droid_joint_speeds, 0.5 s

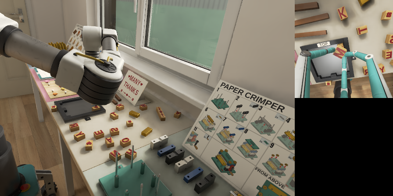R joints 65 40 -68 112 -109 101 16, 436 -98 73, 0 0 -100, -65 -76 0, 22, tips 0 -37 200, 6 5 199, -6 5 199. Torso joints 313. Base. Camera 140 -860 495, 56 70 -44, 80 -59 9

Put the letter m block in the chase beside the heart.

[-0.02, -0.14, -0.02, -0.04, -0.05, 0.02, 1.42, 0.96, 0.000, 0.000, 0.000, 0.000, 0.000, 0.000, 0.000, 0.000, 0.000, 0.000, 0.000, 0.000, 0.000]
